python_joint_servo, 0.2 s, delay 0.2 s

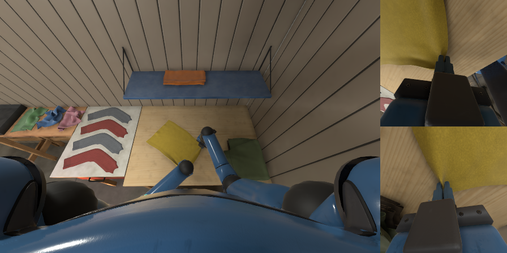R joints -16 9 77 2 -83 -125, 478 -90 15, 4 5 -100, 63 78 7, 7. L joints -48 -14 105 -12 -85 -11, 306 33 38, 21 6 -97, -84 -50 -22, 4. Torso joints 767. Base. Head 0 58. Camera 98 0 898, 53 0 -85, 0 -100 0
right.servo_j([-0.283, 0.151, 1.347, 0.040, -1.441, -2.182])
right.gripper.move(0.007)
left.servo_j([-0.832, -0.246, 1.825, -0.202, -1.483, -0.200])
left.gripper.move(0.004)
torso.move(0.767)
base.move(0.000, 0.000, 0.000)
head.move(0.000, 1.012)

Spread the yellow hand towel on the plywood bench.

right.servo_j([-0.289, 0.157, 1.331, 0.038, -1.430, -2.177])
right.gripper.move(0.002)
left.servo_j([-0.831, -0.245, 1.825, -0.200, -1.484, -0.204])
left.gripper.move(0.002)
base.move(0.000, 0.000, 0.001)
